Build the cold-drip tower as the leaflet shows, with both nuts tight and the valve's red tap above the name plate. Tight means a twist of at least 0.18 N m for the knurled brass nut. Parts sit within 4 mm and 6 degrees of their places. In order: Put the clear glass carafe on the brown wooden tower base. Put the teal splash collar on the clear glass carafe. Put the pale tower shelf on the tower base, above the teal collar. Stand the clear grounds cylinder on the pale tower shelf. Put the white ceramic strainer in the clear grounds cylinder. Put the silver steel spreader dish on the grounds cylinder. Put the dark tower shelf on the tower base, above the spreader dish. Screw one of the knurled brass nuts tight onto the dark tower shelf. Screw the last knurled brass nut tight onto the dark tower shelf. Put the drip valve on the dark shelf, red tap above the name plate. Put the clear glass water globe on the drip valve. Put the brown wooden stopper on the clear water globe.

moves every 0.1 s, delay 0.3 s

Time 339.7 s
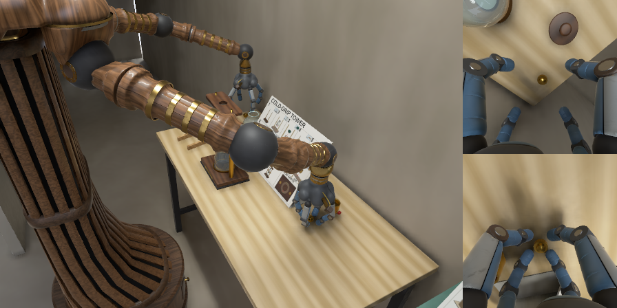C535 R568725471500600500420500560041t500470679i531500679m500530679r470500679e504603406 L516709666503600501408503462126t500573679i573501678m500428678r428500679e416603655

L499502499e505503496
Ri500499501 Le505501497
Rr498501501
Rm500500501
Ri500499500m501498500
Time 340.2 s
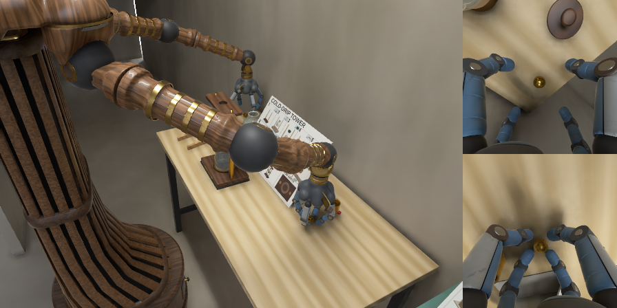C535 R568725471500600500420500560042t500470679i531500679m499531679r470500679e504603406 L517716669500600500408500461126t500573679i573501678m500428678r428500679e421607651

hold
Rt500498501m501498500 L500499498
hold
Rm501499500
Rt500499501
Rm501499500r498502501
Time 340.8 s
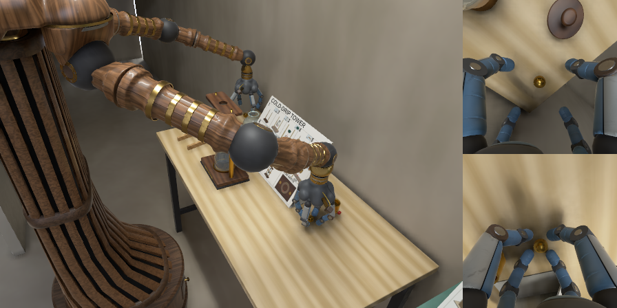C535 R568725471500600500420500561042t500469679i531500679m500531679r470500679e504603406 L517716669500600500408500461126t500573679i573501678m500428678r428500679e421607651

Rt500504500i495500500m500495500r504501500
Rt500510500i490500500m500490500r510500500
Rt500512500i488500500m500488500r512500500
Rt500504499i495500498m500495498r506499498
Rt500507496i489500494m500489494r511500494
Rt500509494i486500491m500485491r514500491
Ri487500494m500486494r513500494
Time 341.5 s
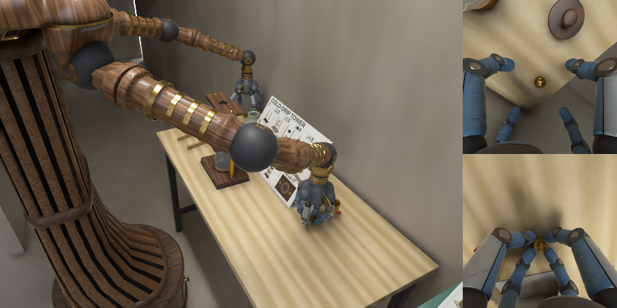C535 R568725472500600500420500560025t500478679i523500679m500523679r477500679e504603406 L517716669500600501408500461126t500573679i573501678m500428678r428500679e421607651

hold
Rm500488494
hold
R498500499
R498494499
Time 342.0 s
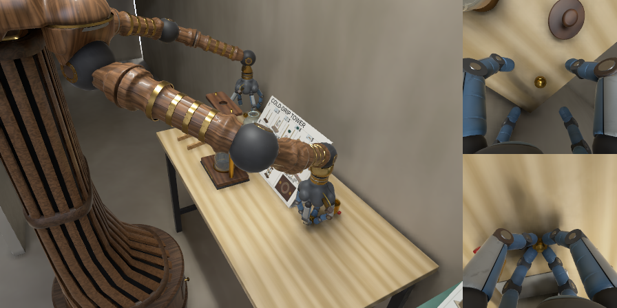C535 R568725471500600500420500560020t500480677i520499678m500519678r480499678e504603406 L517716669500600501408500461126t500573679i573501678m500428678r428500679e421607651

R497485501500499499500
R495473503500497497500
R490465506500494493500e501474488
R484460511500489487500e498468482
R478458516500484483500e496467481
R476457518500482481500e494469481
